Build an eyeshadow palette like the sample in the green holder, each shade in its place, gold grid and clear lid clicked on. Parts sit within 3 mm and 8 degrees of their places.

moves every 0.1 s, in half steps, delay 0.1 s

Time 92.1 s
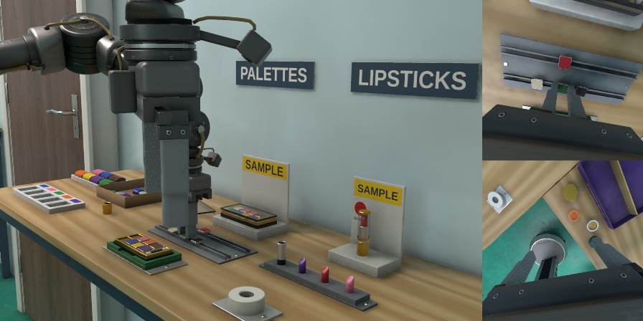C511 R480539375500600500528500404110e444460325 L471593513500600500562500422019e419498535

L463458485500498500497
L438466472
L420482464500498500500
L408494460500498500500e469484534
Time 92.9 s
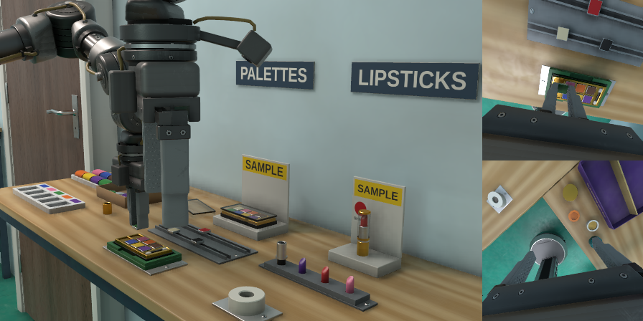C511 R480539375500600500528500404110e444460325 L447586503501600500564500423019e410491544

hold
hold
hold
hold
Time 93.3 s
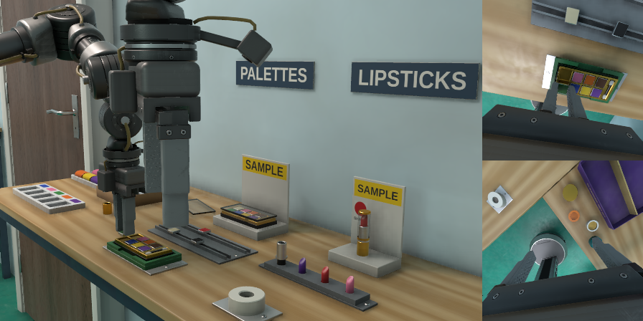C511 R480539375500600500528500404110e444460325 L443588501500600500564500424019e410492545

L501506498
L501510498
L500514500
L500512500
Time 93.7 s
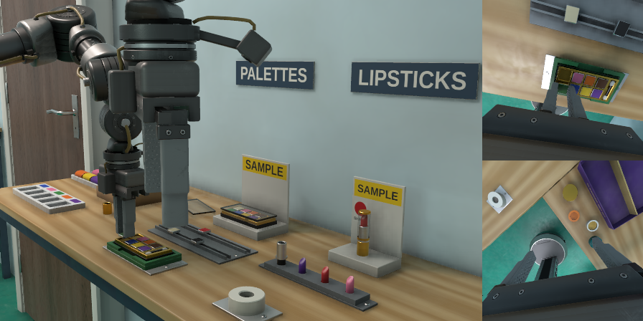C511 R480539375500600500528500404110e444460325 L443589501500600500564500423019e410493545

hold
hold
hold
L500500500500500500511
hold
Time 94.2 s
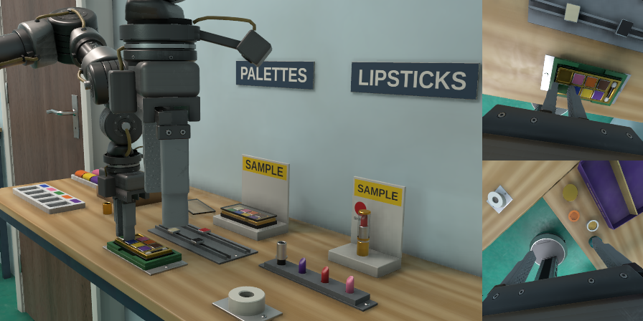C511 R480539375500600500528500404110e444460325 L443590501500600500564500423019e410494545

hold
hold
L500496500
L503480503
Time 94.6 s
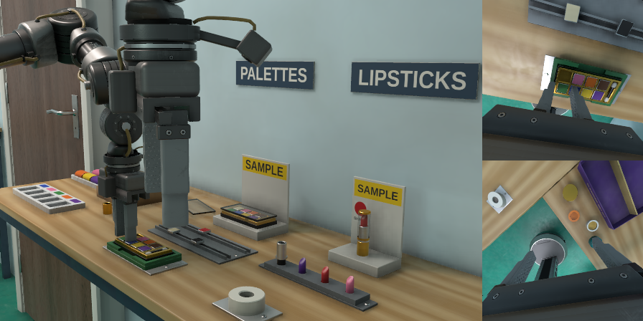C511 R480539375500600500528500404110e444460325 L443590501500600500564500423030e410494545

L511464512
L536466538500498500500
L562482566
L579494585500496500500e499500502
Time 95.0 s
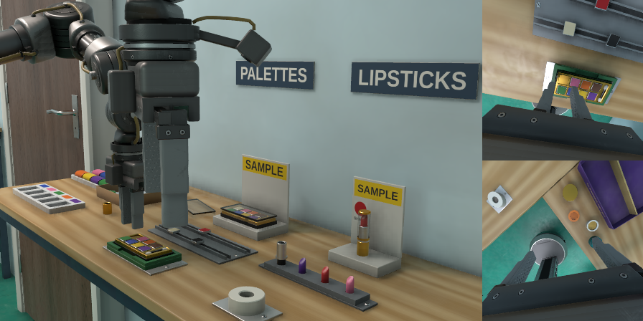C511 R480539375500600500528500404110e444460325 L447585505500600500565500424030e409491546

L582502588e506504496
L565514569e515512488
L545526547
L522522522
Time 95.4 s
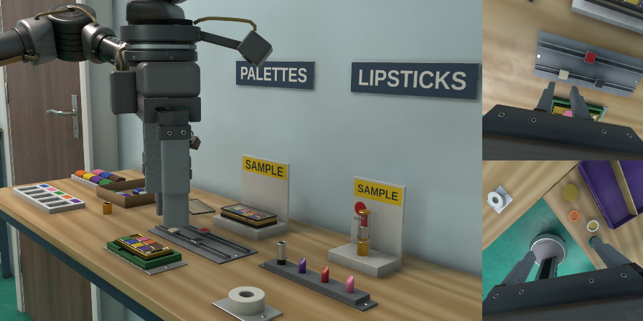C511 R480539375500600500528500404110e444460325 L461586521499600500566500425030e410492545

L508510507501498498500
hold
hold
hold
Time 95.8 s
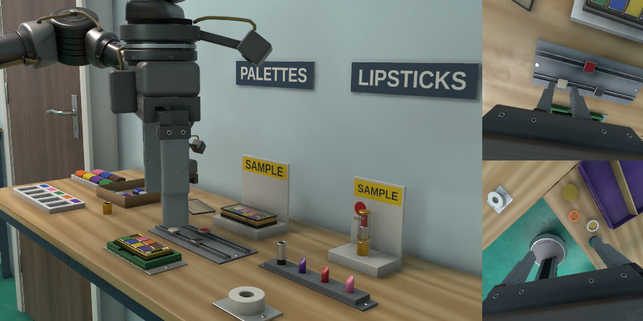C511 R480539375500600500528500404110e444460325 L463588522500600500567500425030e411494544

L500512500
L500526500
L499530502
L499522502500498500500
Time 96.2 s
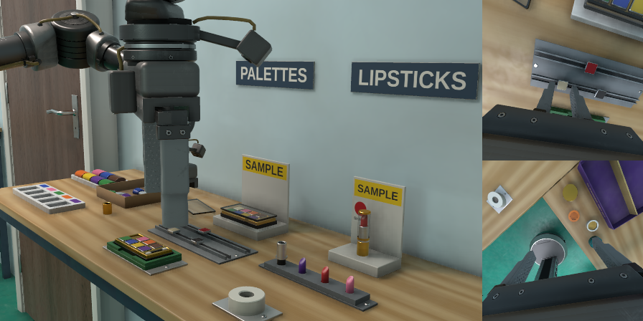C511 R480539375500600500528500404110e444460325 L463591522500600500567500425030e411496545

L500512500
hold
hold
hold
L500500500500500500487
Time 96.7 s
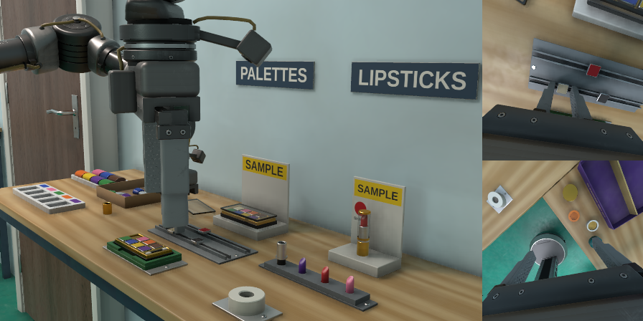C511 R480539375500600500528500404110e444460325 L463593522500600500567500426030e412498545

hold
hold
L498500499500500500496
L498496499
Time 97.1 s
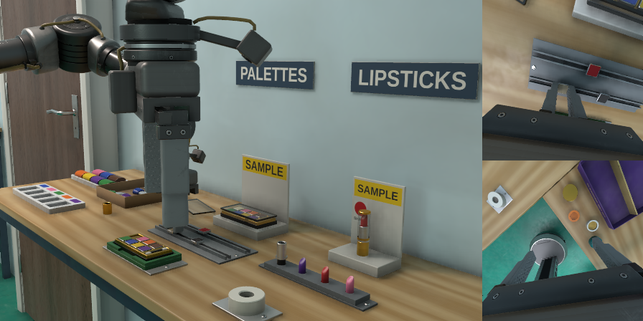C511 R480539375500600500528500404110e444460325 L463593522500600500567500426019e412498545

L498482499
L495468496500502500500
L477458475
L458462451500504500500
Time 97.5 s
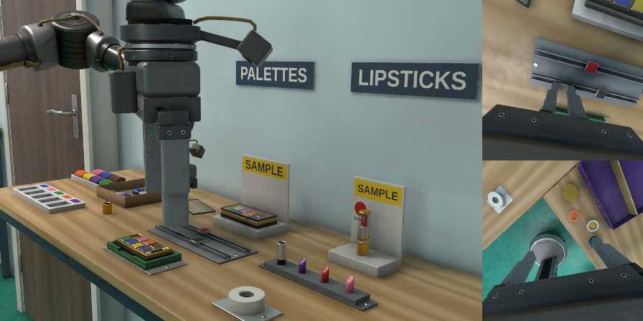C511 R480539375500600500528500404110e444460325 L463590522500600500567500426019e411496545

L441476433
L432492428499504502500e493484502
L443508438
L461516455499502502500
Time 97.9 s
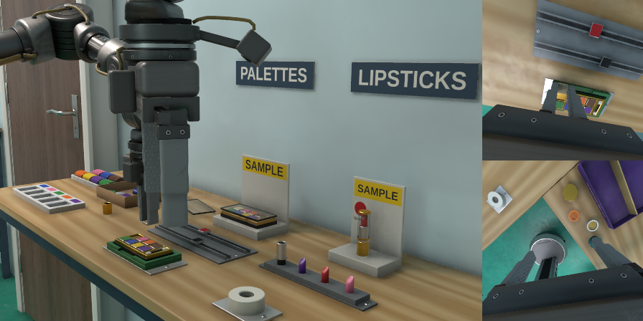C511 R480539375500600500528500404110e444460325 L451586509501600500565500424019e409492546

L482514479
L494506494
L498500499
hold
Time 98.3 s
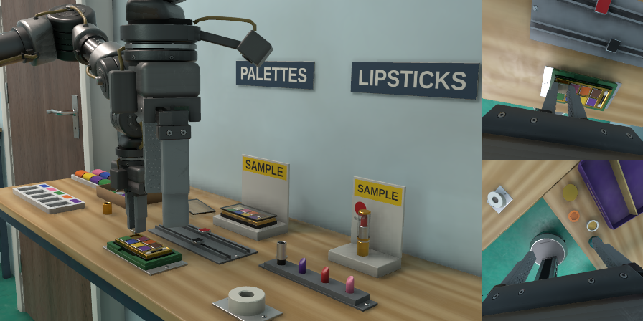C511 R480539375500600500528500404110e444460325 L448588505500600500565500424019e410493545

hold
L500506500
L502512501
L500514500
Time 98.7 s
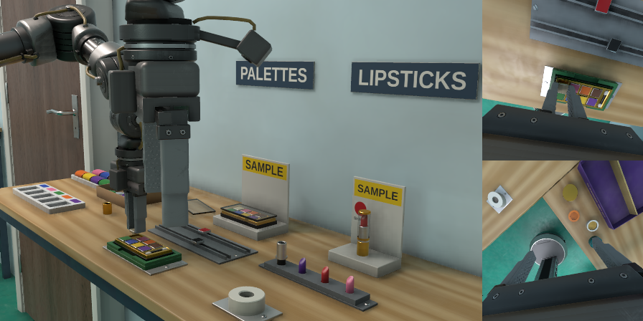C511 R480539375500600500528500404110e444460325 L447588505500600500565500424019e410493545

L500510500
L500506500
L500502500
hold
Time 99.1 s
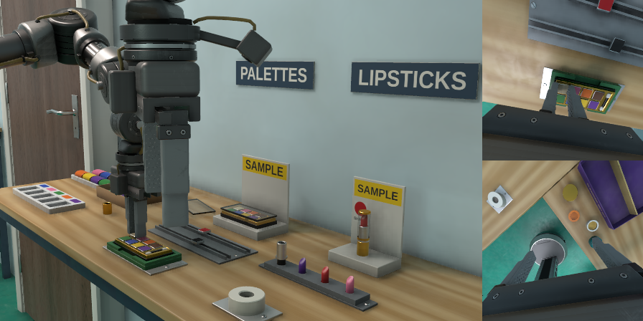C511 R480539375500600500528500404110e444460325 L447590505500600500565500424019e410494545

hold
L500500500500500500540
L500500500500500500540
L500500500500500500540
L500500500500500500540
L500500500500500500535
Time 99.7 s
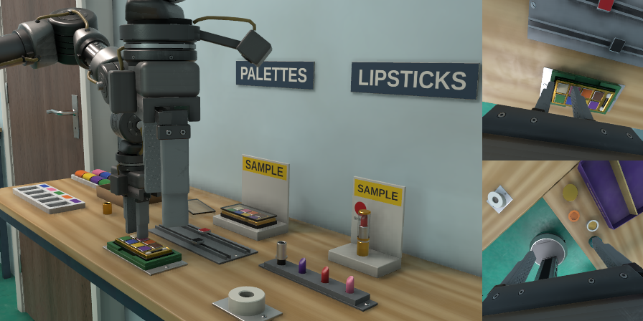C511 R480539375500600500528500404110e444460325 L448590505500600500565500424041e410494545

hold
hold
hold
L500488500
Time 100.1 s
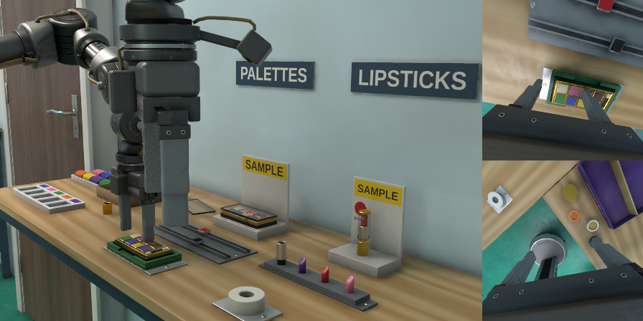C511 R480539375500600500528500404110e444460325 L448590505500600500565500424076e410494545

L499470502501496498500
L505458517501486498500
L510456537500474500500
L521468567500458500500
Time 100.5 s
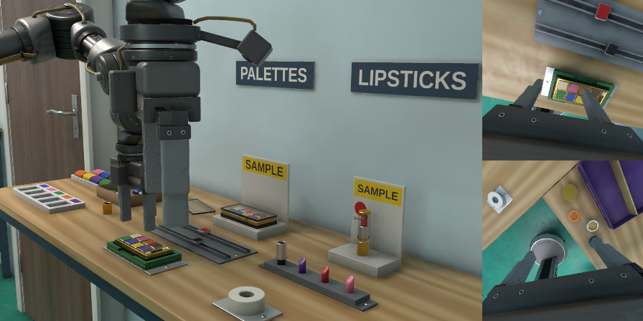C511 R480539375500600500528500404110e444460325 L448585507501600500569500428076e409492546

L531484593500444500500
L539498613500434500500
L542500623500432500500e482510521
L541500626500430500500
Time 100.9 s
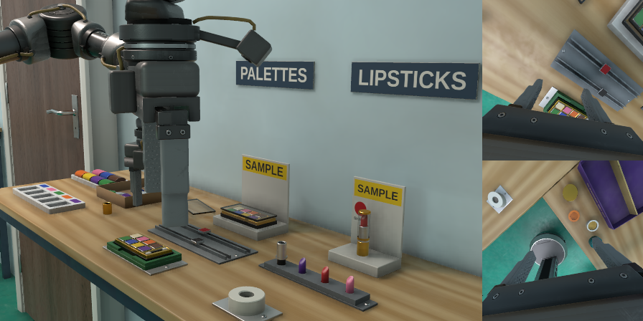C511 R480539375500600500528500404110e444460325 L455581525500600500591500459076e404492551

L544498630500430500500
L543500627500432500500
L544500630502432501500
L541502620502434501500
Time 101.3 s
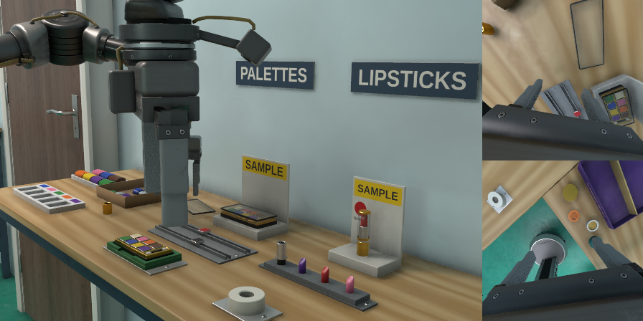C511 R480539375500600500528500404110e444460325 L463581551500600499600500505076e403495553

L538504604503436499500
L528516578503452499500
L519536549503474499500
L510542525
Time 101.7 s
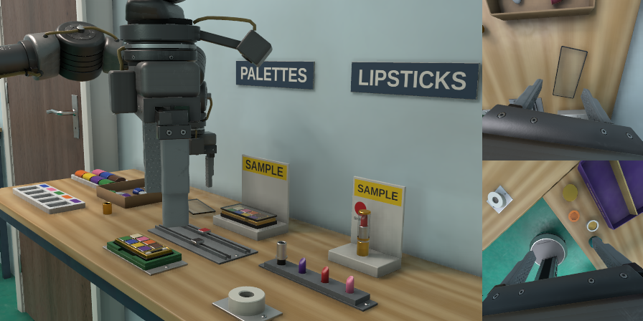C511 R480539375500600500528500404110e444460325 L469583569500600500591500542076e412502545

L505526510
hold
L500500500
hold
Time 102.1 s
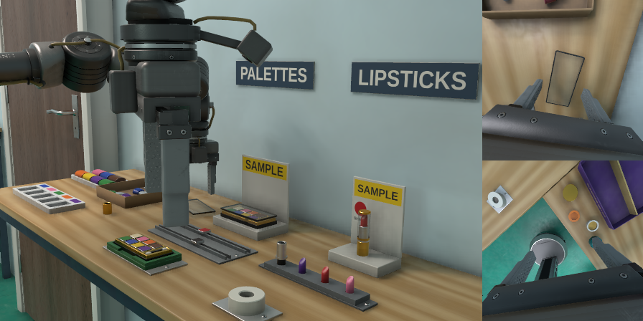C511 R480539375500600500528500404110e444460325 L470588572500600500590500544076e416508542

L500504500
L502522501
L502538501
L500544500
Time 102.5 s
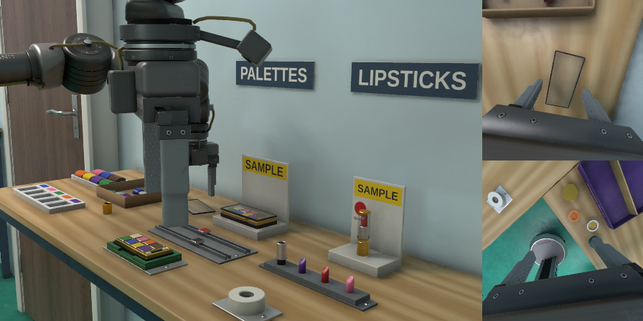C511 R480539375500600500528500404110e444460325 L470590572500600500590500543076e416509542

L500534500
L500520500
hold
hold
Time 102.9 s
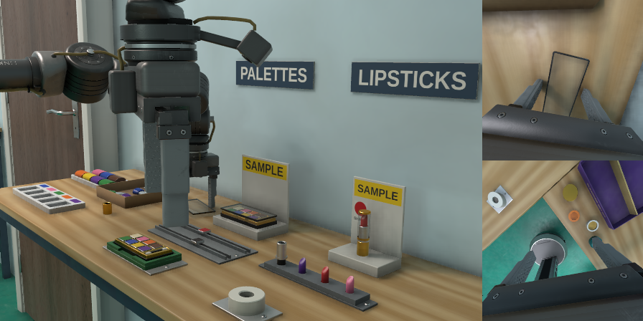C511 R480539375500600500528500404110e444460325 L470596572500600500590500543076e416513542

hold
L500498500500502500475
hold
hold
L500500500
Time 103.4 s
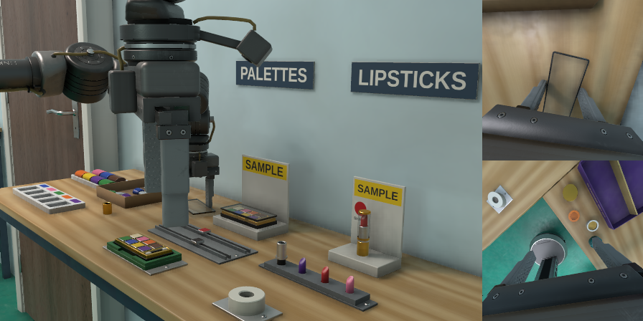C511 R480539375500600500528500404110e444460325 L470596572500600500590500543058e416513542

hold
hold
L500490500500498500491
L500470500
L498446487500496500500
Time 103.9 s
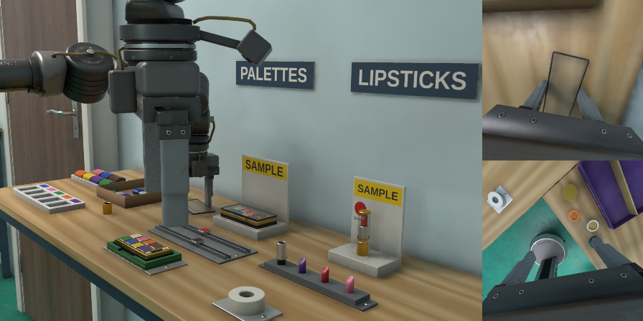C511 R480539375500600500528500404110e444460325 L470596572500600500590500543057e416513542

L491426465500496500500
L484430437500494500500e454426541
L477454409500490500500e452436540
L473482389497488501500e460452529
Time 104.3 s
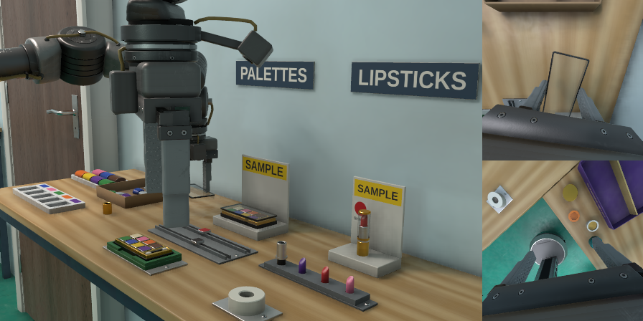C511 R480539375500600500528500404110e444460325 L469584566501600501589499546057e411502547

L474494381497488501500e476466515
L472500380497488501500e487480508
L472502380500490500500e497482497
L471502382498490499500e504480489
